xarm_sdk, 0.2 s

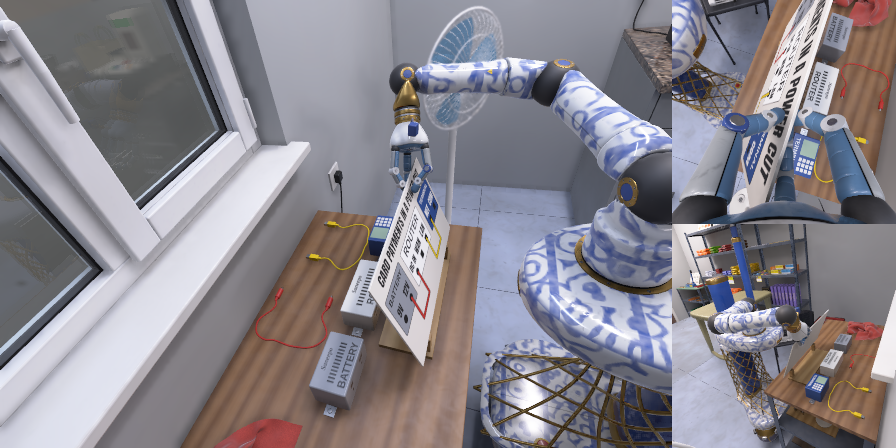R 475 -81 264, -16 64 -75, 96 -8 -27, 1, tips 0 -7 144, 5 7 142, -6 7 142. Base. Camera 331 585 771, 36 -67 -65, -93 -34 -16
arm.set_servo_cartesian([474.8, -81.0, 263.7, -160.1, -36.9, 72.9])
arm.set_gripper_position(5)
arm.move_thumb(0.0, -7.2, 144.4)
arm.move_index(5.1, 7.0, 142.2)
arm.move_middle(-6.4, 6.9, 141.9)
base.move(0.0, 0.0, 0.0)

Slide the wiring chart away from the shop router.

arm.set_servo_cartesian([475.2, -75.1, 264.4, -160.4, -36.9, 72.9])
arm.set_gripper_position(85)
arm.move_thumb(0.0, 16.8, 128.4)
arm.move_index(-9.9, -12.0, 127.2)
arm.move_middle(8.6, -10.1, 127.9)
base.move(0.1, 0.0, 0.0)
